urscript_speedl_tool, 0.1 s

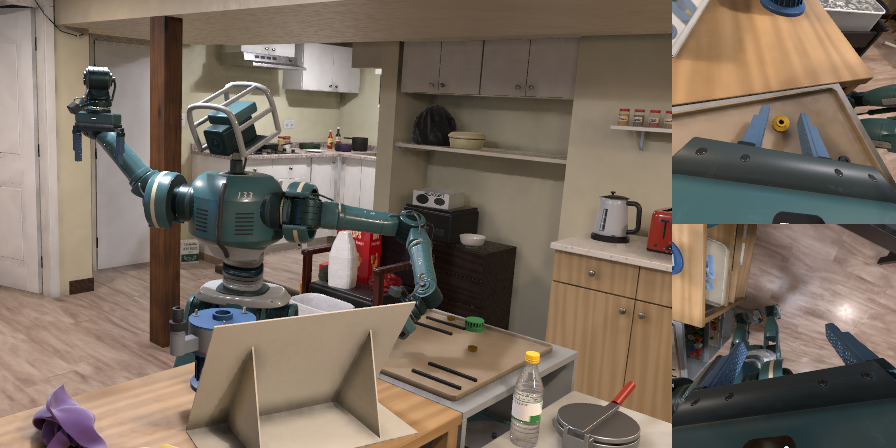R -627 185 1812, 0 100 0, -98 0 20, 110. L 114 614 1651, -74 60 -30, -37 1 93, 40. Base. Camera 652, 1 18 98, 100 -5 0

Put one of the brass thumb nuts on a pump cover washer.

speedl(in_tool([0.000, 0.000, 0.000, 0.00, 0.00, 0.00]), a=5) # right
rq_move(0) # right
speedl(in_tool([-0.016, 0.003, 0.007, 0.00, 0.00, 0.00]), a=5) # left
rq_move(162) # left
set_base([0.000, 0.000, 0.00])
